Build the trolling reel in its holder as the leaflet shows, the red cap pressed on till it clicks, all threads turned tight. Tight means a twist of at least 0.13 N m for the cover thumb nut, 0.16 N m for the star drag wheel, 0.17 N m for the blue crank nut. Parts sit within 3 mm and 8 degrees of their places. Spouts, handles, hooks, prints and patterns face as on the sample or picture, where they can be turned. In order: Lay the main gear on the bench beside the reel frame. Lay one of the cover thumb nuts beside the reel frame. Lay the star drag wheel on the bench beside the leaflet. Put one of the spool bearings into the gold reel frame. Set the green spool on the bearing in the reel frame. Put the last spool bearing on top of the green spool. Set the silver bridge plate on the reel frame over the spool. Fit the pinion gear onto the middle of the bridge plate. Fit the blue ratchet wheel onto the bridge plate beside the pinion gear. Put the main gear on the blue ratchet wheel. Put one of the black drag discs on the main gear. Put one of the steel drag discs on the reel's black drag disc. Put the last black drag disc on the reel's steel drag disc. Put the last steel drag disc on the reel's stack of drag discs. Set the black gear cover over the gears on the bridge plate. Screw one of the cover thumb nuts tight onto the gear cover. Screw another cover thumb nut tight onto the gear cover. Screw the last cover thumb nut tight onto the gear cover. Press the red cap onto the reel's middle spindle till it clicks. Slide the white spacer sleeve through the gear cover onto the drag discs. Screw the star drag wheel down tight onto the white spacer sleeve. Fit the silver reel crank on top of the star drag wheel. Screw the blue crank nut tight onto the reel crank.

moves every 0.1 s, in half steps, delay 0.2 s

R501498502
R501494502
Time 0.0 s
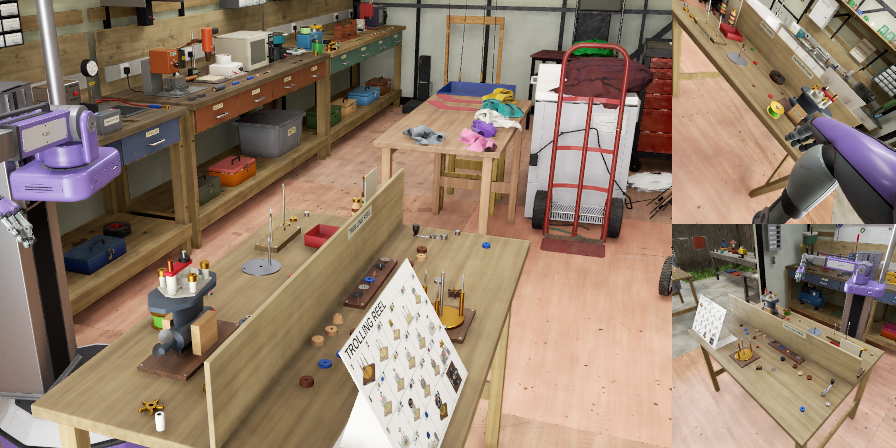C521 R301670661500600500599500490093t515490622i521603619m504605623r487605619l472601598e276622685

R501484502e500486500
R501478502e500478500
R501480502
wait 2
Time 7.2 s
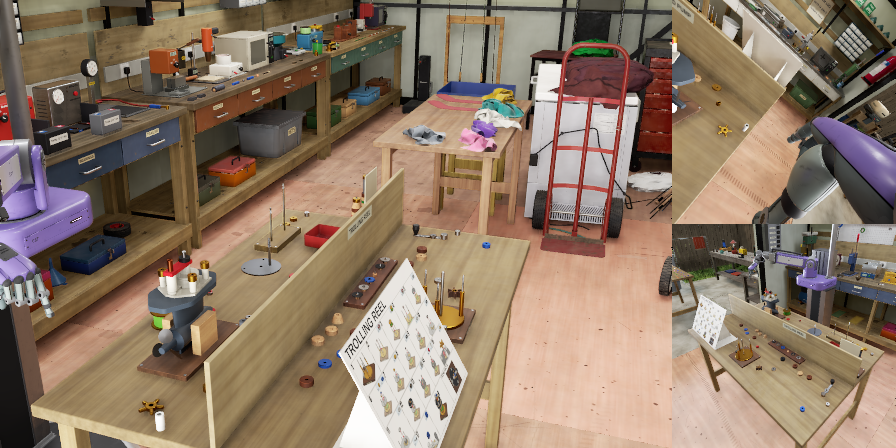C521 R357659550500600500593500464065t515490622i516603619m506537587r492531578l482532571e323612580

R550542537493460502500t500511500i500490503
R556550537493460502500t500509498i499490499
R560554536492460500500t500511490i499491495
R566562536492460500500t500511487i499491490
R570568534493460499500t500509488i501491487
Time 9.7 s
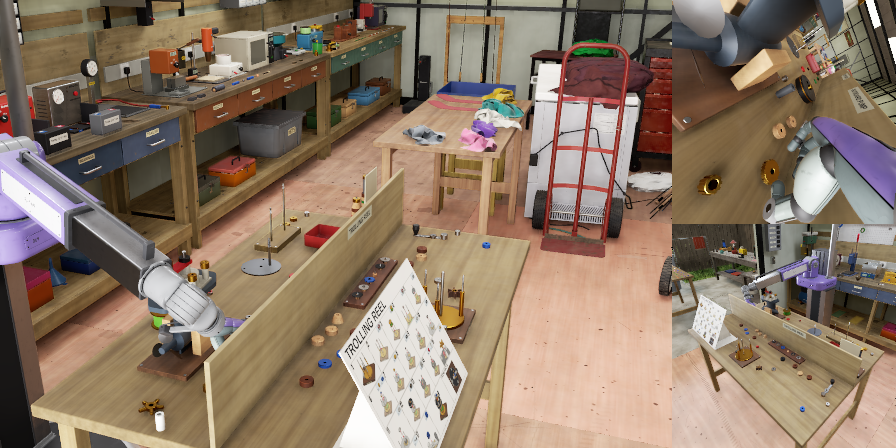C521 R448717596532594492524500597024t516518606i516578605m506536586r492531578l482532570e409662588

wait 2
R499498499
hold
R499496499
R497496500
hold
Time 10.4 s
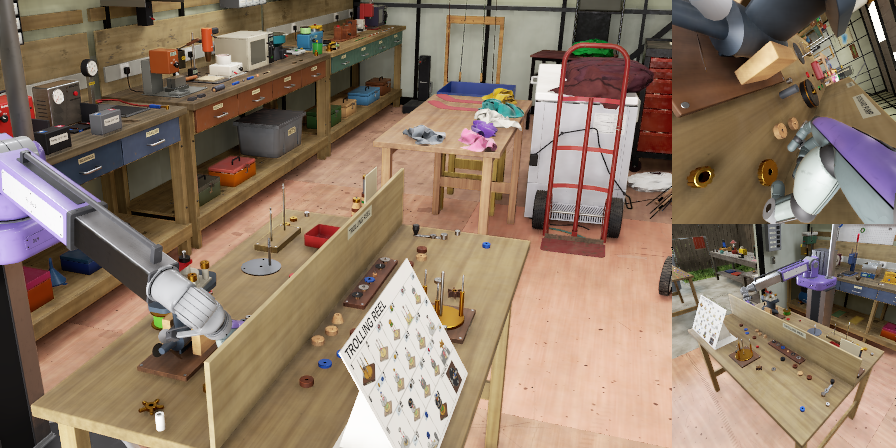C521 R450719596533594493518500598024t516518606i516578605m506536586r492531578l482532570e412664587

R497498500
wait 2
R503512500501490499500
R510526498501480499500
R514536497500476500500
R513538498500478500500
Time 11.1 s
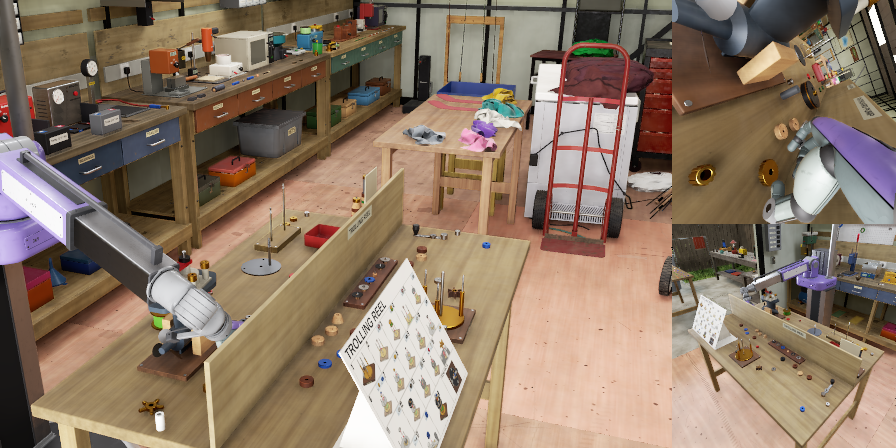C521 R450720596534594495514500599024t516518606i516578605m506536586r492531578l482532570e413664587

R511536500500484500500
R508530500
R504516499
R500506500
hold
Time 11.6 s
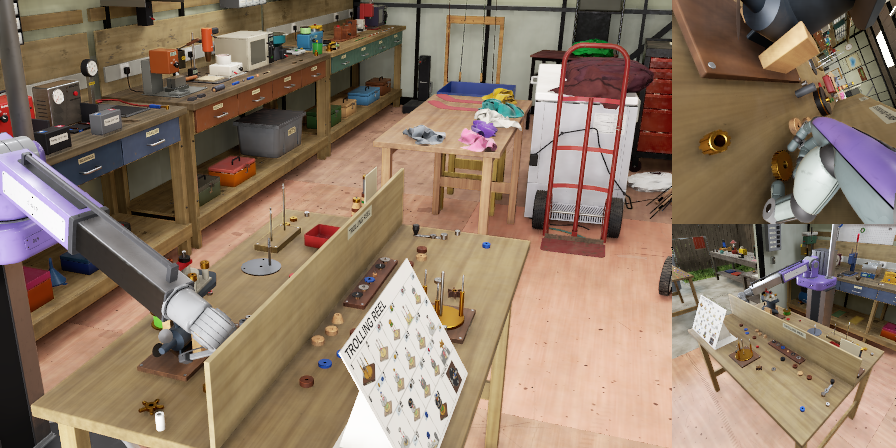C521 R453728596534594500501500600024t516518606i516578605m506536586r492531578l482532570e420673583

Rt501503499i500497501
R500502500t502506498i501493500
Rt502509498i501490500
Rt501504500i500499500
Rt500503499i500497499m500499499r500500498l501500499
Rt500504498i501495498m500498496r500499496l501499496
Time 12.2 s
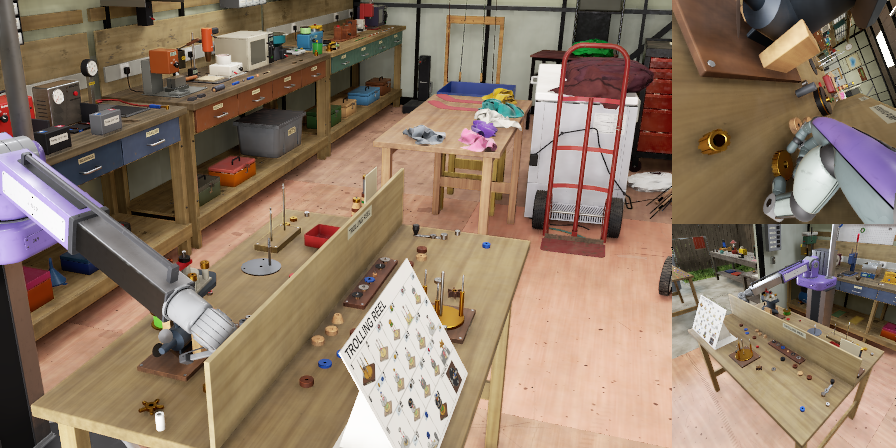C521 R454729596534594500501500600016t517524604i517573605m506536586r492531578l482532570e421673583

Rt500505498i501493498l502499496
Rm500498496r500499496l502499496
Ri501493499m500498496r500499496l502500496
Rt500505499m500499496r500499496l501499496
Rm500499496r500499496l501499496
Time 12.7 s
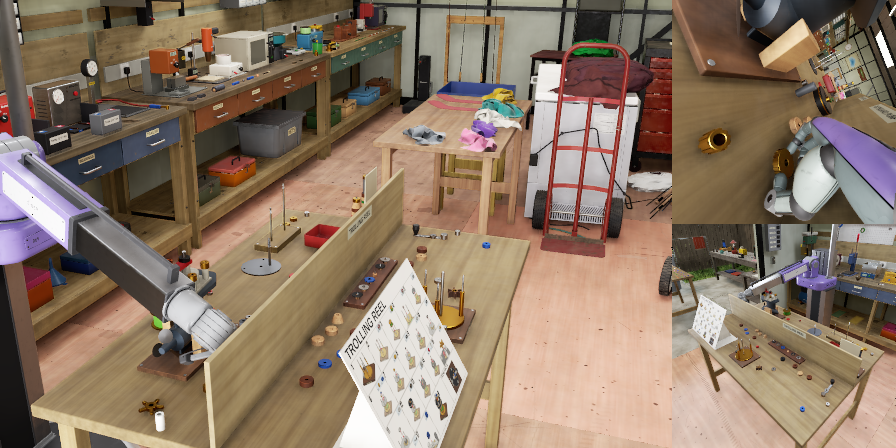C521 R454729596534594500501499600012t517526604i517572604m507534582r492530575l483531566e421673583

R499500499t500505498m500499496r500499496l501499496
R499490499i501493498m500499496r500499496
R496476499m500499496r500499496
R493456502i501494498m500499496r500499496l500501499
R486438506t500503499i500497500m500500497r500500496
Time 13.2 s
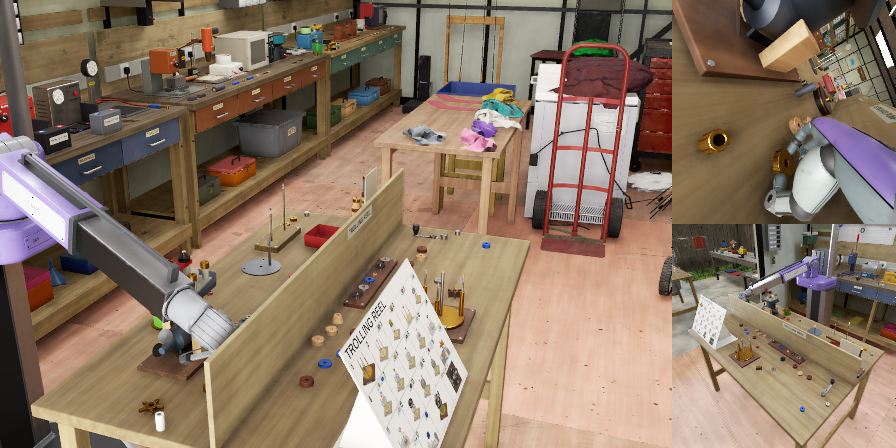C521 R454728596534594500501500600011t517526604i517571605m507533576r492529570l484530560e421673583

R479416510m500501499r500501498
R472396512i500496499l500501501
R471384513t501504499i501495498r499501498
R471380513t500505498i501494497m500500499l500501500
R472384515t500506498m500500498r500500497l500500499
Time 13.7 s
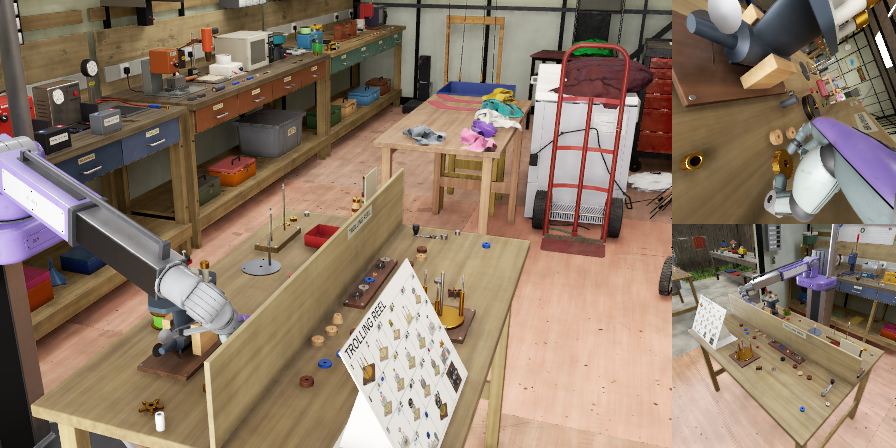C521 R450712598534594500501500600012t517525604i517571606m507533573r492529567l484531558e417659585

R473384516i501493498r500500496
R472382517m500500498
R475386517i501494498
R479406513
R486430509
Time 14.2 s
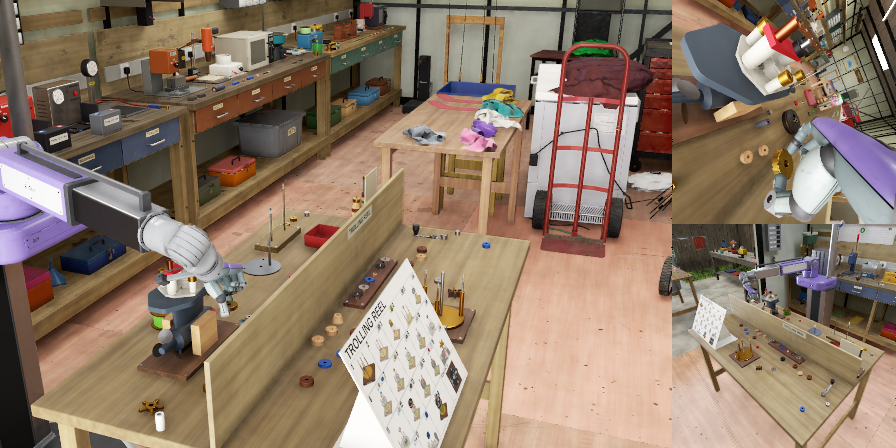C521 R443683601534594499501500600011t517525604i517571605m507533571r492529564l483531557e410634590

R492462503
R496486501
hold
hold
hold
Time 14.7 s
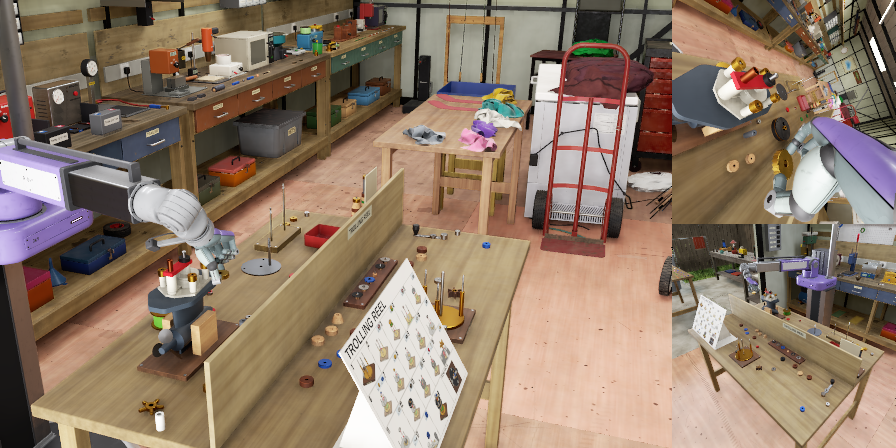C521 R440669603534594500501500600011t517525604i517571605m507533570r492529564l483531557e407621591

hold
R499498501
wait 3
B502501500
B509505500
R499498501 B520511500
B531517501
B540522501
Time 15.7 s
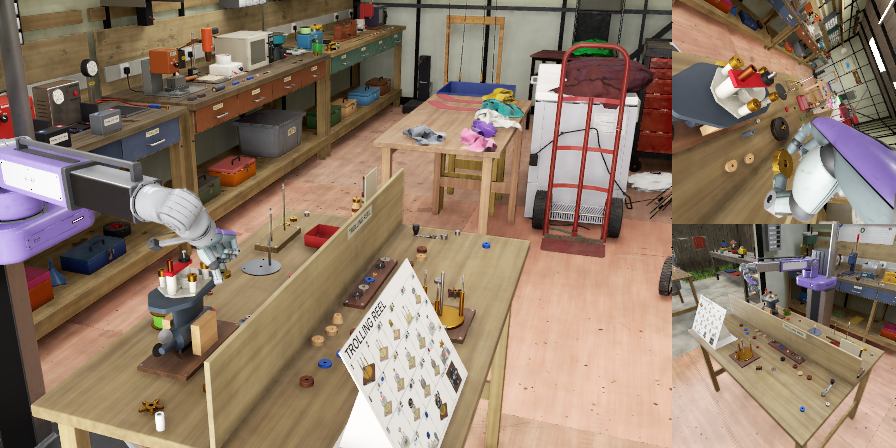C521 R441668604535594500501500600011t517525604i517571605m507533570r492529564l483531557e408621592

B548526501
B554530501
B557532502
B560533502
B560533502
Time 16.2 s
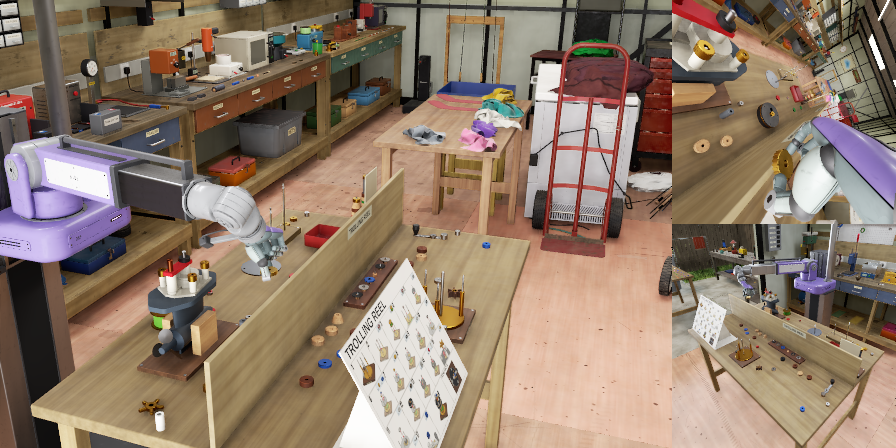C521 R469668608534594500501500600011t517525604i517571605m507533570r492529564l483531557e432621595

B558532501
B555530501
B549526501
B541522502
B532518501
